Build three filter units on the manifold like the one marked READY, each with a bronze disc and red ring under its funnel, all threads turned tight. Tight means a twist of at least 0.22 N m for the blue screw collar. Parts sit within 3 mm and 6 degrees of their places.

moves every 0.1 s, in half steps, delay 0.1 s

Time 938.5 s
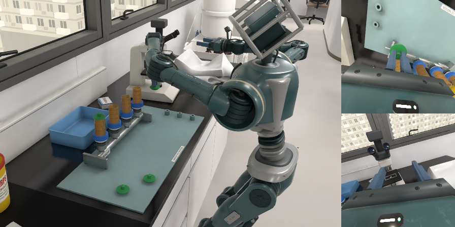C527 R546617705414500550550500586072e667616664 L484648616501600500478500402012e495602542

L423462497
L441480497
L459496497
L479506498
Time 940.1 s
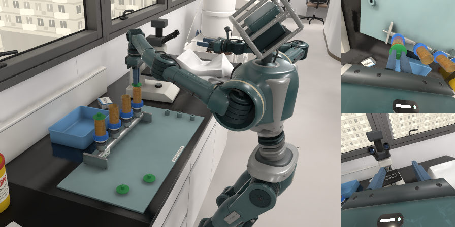C527 R546617705414500550550500586072e667616664 L466648614500600500478500402012e498604547

L500520500
L500516500
hold
hold
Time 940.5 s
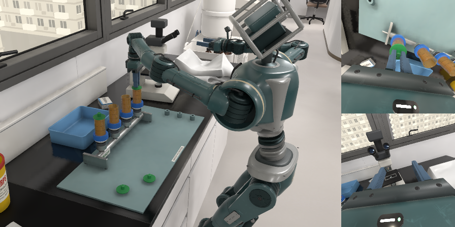C527 R546617705414500550550500586072e667616664 L466650614500600500478500402012e497606547

hold
L500504500500500500512
L500502500
L498496499
L500490500
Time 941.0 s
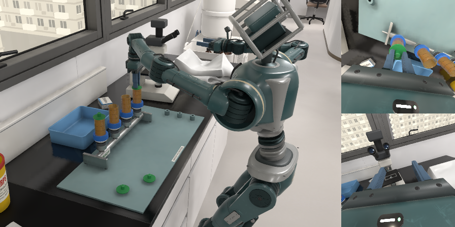C527 R546617705414500550550500586072e667616664 L466651614500600500478500402024e497606546

L502478501
L502466496500500500505
L505458478
L508458454
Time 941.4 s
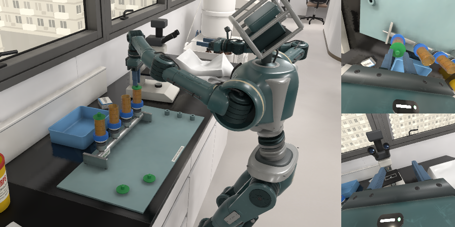C527 R546617705414500550550500586072e667616664 L466646614500600500478500402029e498604547

L514474429
L519496411e460484390
L521516398
L522524395
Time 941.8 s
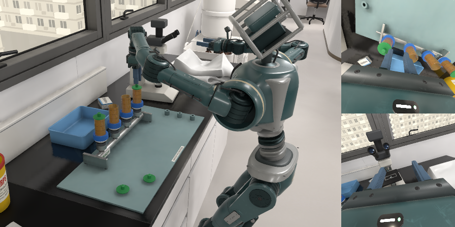C527 R546617705414500550550500586072e667616664 L469642597499600500478500402029e489599523

L522532395
L521536396
L521540396
L521542398
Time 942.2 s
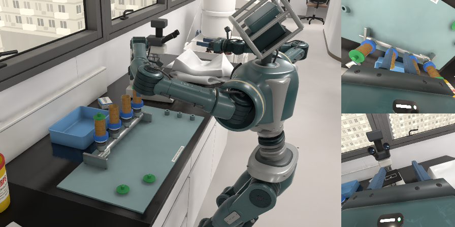C527 R546617705414500550550500586072e667616664 L473647578499600501478500402029e486602504

L521544398
L520546400
L521546401
L521548403e536528404
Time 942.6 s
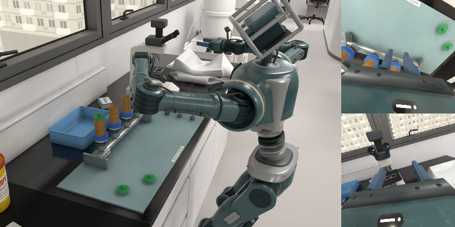C527 R546617705414500550550500586072e667616664 L477656556499600501478500402029e488608482

L521548403e544528406
L520548404e551528409
L520550404
L519552406
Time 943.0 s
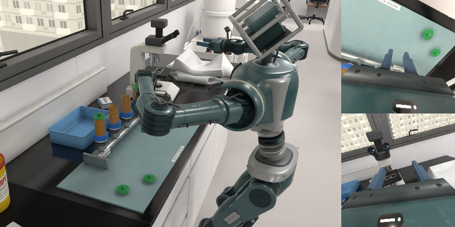C527 R546617705414500550550500586072e667616664 L481667535500600500478500402029e497614461

L518552408
L518552412
L515550422
L512546437
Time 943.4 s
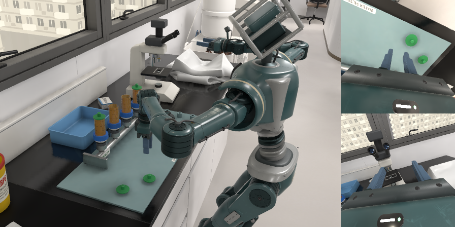C527 R546617705414500550550500586072e667616664 L486680513500600500478500402029e516622442

L508538454
L505528473
L502518487
L500510496
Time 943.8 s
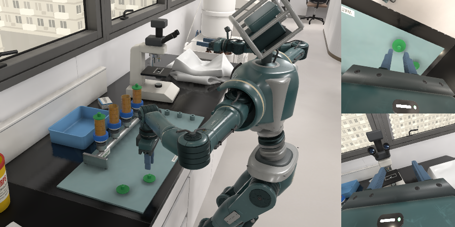C527 R546617705414500550550500586072e667616664 L487686505500600500478500402029e522624438

hold
hold
hold
L500508500
L499520502
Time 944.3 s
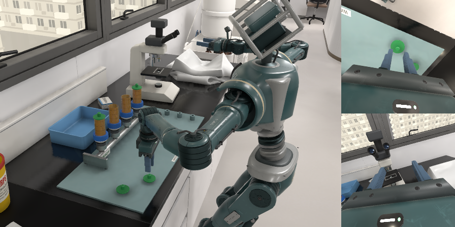C527 R546617705414500550550500586072e667616664 L487688504500600500478500402029e522624438

L499536502
L499544502
L500538500
L500524500
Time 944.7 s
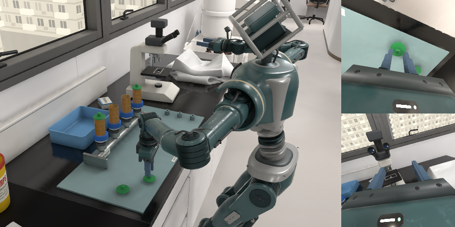C527 R546617705414500550550500586072e667616664 L487695504500600500478500402029e520624439

L501512498
L500504500
hold
L500500500500500500471
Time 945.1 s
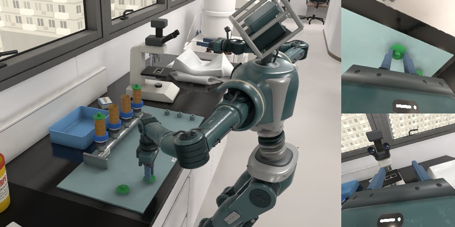C527 R546617705414500550550500586072e667616664 L487698504500600500478500402029e520624439

hold
hold
hold
hold
